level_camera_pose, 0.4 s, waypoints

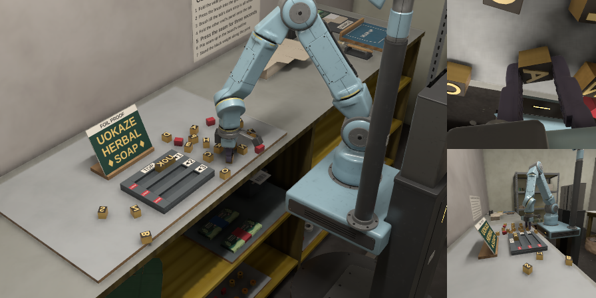R 16 1028 1421, 0 100 1, 17 -1 99, 26. Camera 1064, 0 57 82, 100 0 0
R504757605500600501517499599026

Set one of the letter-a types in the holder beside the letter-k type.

R503747605500600501517499599000
